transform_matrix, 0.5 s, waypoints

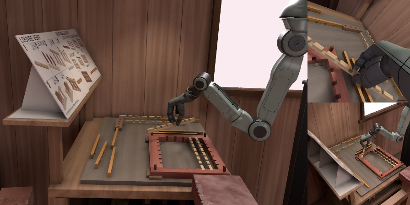R 531 -182 110, 1 -1 -100, 66 -75 1, 6, tips 20 44 149, 31 69 150, 8 69 150, -13 51 67. Base. Camera 764 1267 592, -8 -96 -26, -100 7 5
matrix: 0.753 0.658 0.005 0.531 0.658 -0.753 -0.008 -0.182 -0.001 0.010 -1.000 0.110; gripper: 0.006; thumb: 0.020 0.044 0.149; index: 0.031 0.069 0.150; middle: 0.008 0.069 0.150; ring: -0.013 0.051 0.067
base: 0.000 0.000 0.000

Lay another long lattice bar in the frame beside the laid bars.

matrix: 0.285 0.959 0.003 0.512 0.959 -0.285 0.003 -0.050 0.004 0.002 -1.000 0.109; gripper: 0.000; thumb: 0.021 0.054 0.146; index: 0.030 0.064 0.148; middle: 0.008 0.063 0.148
